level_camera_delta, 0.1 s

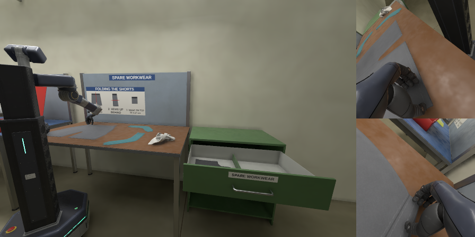R -1103 381 1626, -1 100 0, -98 -1 17, 45, tips 15 17 124, 21 77 125, 4 76 125, -12 78 122, -28 79 110. L -1298 383 1212, 0 100 0, -98 0 18, 45, tips 15 -17 124, 21 -76 126, 4 -77 125, -12 -77 122, -28 -79 109. Base. Camera 1199, 0 18 98, 100 -1 0

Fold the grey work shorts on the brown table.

R499503500500500500501t500500500i500500500m500500500r500500500l500501500 L500502500500500500501t500500500i500500499m500499500r500500500l500499500
